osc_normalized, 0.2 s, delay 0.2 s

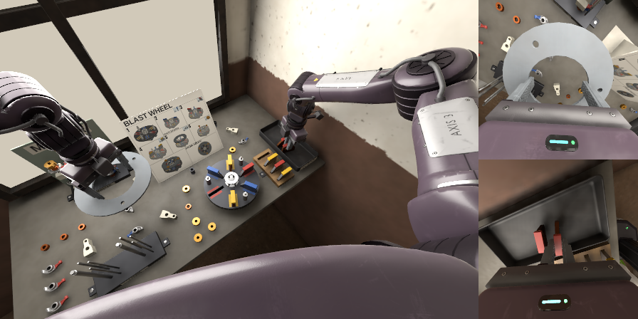R 574 -317 851, 0 0 -100, -99 -12 0, 13. L 456 280 990, 0 0 -100, 81 -59 0, 96. Base. Camera 128 -14 1478, 55 -12 -83, -21 -98 0

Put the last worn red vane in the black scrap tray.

[0.003, -0.002, -0.006, 0.000, 0.000, 0.005, 0.50, 0.000, 0.000, 0.000, 0.000, 0.000, 0.000, -1.00, 0.000, 0.000, 0.000]
